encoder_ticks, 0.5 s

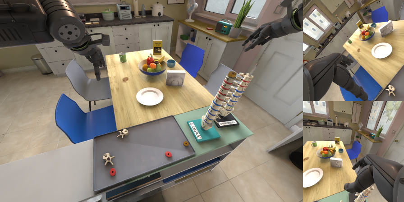R joints 104 74 -71 82 86 -75 48, 563 -445 493, 25 45 -86, 88 -48 0, 29, tips 12 11 105, 13 68 106, 6 37 62, -8 34 56, -18 33 50. L joints 132 35 -115 101 90 -67 65, 555 119 435, 0 0 -100, -100 0 0, 81, tips 13 10 103, 18 -89 104, 3 -90 105, -11 -90 102, -24 -88 86. Torso joints 739. Base. Head -8 44. Camera 135 -13 663, 71 -10 -70, -14 -99 0
3228,2885,1236,2986,3032,1191,2597,29,12,11,105,13,68,106,6,37,62,-8,34,56,-18,33,50,3549,2445,738,3196,3069,1282,2789,81,13,10,103,18,-89,104,3,-90,105,-11,-90,102,-24,-88,86,739,0,0,2048,1957,2548

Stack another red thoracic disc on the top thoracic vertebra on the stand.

3159,2848,1193,3199,3099,1304,2613,29,12,11,105,13,68,105,6,37,62,-9,34,55,-18,33,50,3549,2445,738,3196,3070,1281,2789,81,13,10,103,18,-89,104,3,-90,105,-11,-90,102,-24,-88,86,739,0,0,2048,1956,2548
